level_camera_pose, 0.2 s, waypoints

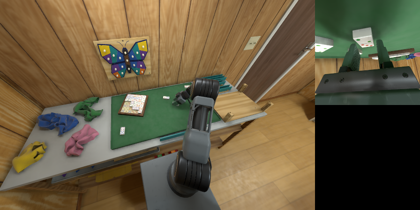R 150 652 619, -56 81 16, -27 0 -96, 38. Base. Camera 689, 0 75 67, 100 0 0
R538663405444581516473500404038 B500500500

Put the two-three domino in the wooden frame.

R538659405444581516472500404042
